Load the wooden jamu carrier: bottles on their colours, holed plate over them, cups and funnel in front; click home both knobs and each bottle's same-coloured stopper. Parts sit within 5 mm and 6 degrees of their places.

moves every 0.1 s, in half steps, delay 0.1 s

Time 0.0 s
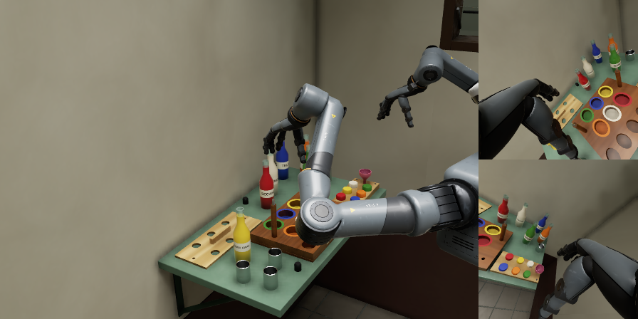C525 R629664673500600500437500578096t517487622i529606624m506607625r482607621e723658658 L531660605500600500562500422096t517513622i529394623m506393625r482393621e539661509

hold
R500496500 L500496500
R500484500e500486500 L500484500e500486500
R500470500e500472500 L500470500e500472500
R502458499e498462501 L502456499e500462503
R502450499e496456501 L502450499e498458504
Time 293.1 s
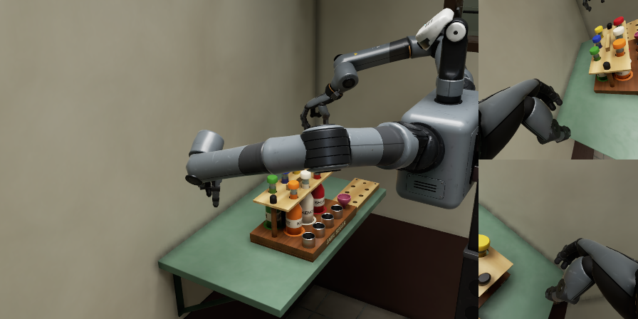C525 R565676697500600500415500553050t516513624i527580625m506580625r487540566e670604691 L476675573500600500517500401045t517484624i526422625m506423624r487460566e540608491

R558502590500506500500
R550502576500506500500
R539502561
R524500542
R515500524501502497500
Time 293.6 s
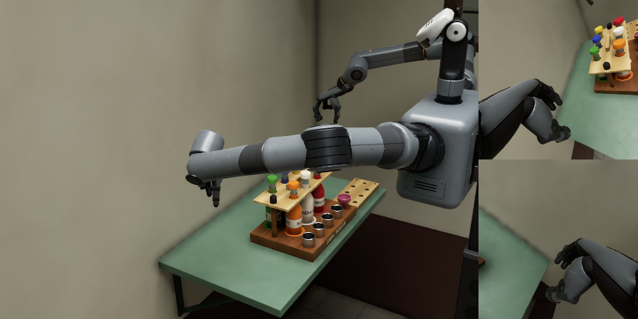C525 R578676718500600500418500557050t516513624i527580625m506580625r487540566e683608688 L476675573500600500517500401045t517484624i526422625m506423624r487460566e540608491

R507500510
hold
hold
R500500500
hold
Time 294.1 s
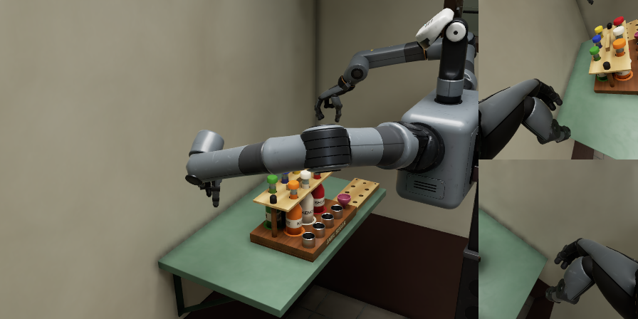C525 R580676720501600500418501557050t516513624i527580625m506580625r487540566e684608688 L476675573500600500517500401045t517484624i526422625m506423624r487460566e540608491

hold
hold
hold
hold
hold
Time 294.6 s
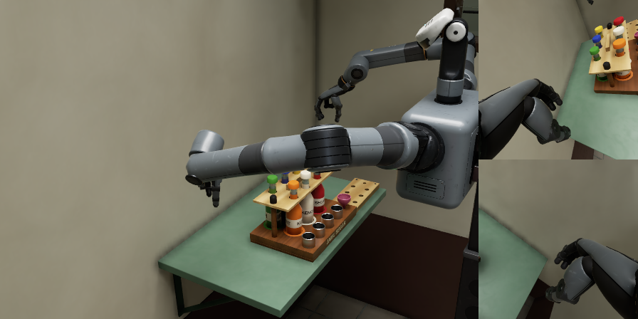C525 R579676720501600500418501557050t516513624i527580625m506580625r487540566e684608688 L476675573500600500517500401045t517484624i526422625m506423624r487460566e540608491

done
